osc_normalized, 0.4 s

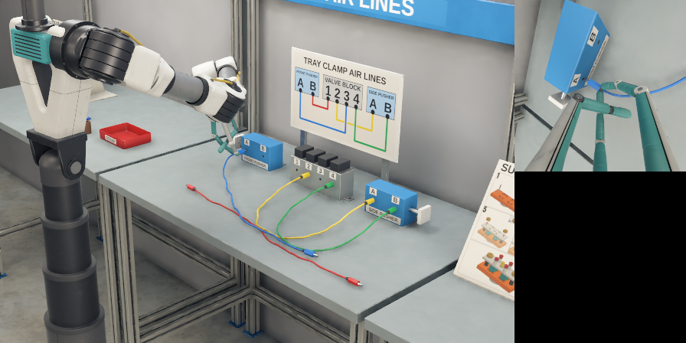R 695 25 51, 37 -8 -93, -91 19 -38, 35, tips 0 53 154, 8 3 198, -8 4 198. Base. Camera -1097 -1633 980, 70 61 -38, 66 -75 0

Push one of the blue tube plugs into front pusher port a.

[0.088, -0.009, 0.019, 0.000, 0.000, 0.000, 0.75, 0.000, 0.000, 0.000, 0.000, 0.000, 0.000, 0.000, 0.000, 0.000, 0.000, 0.000, 0.000]
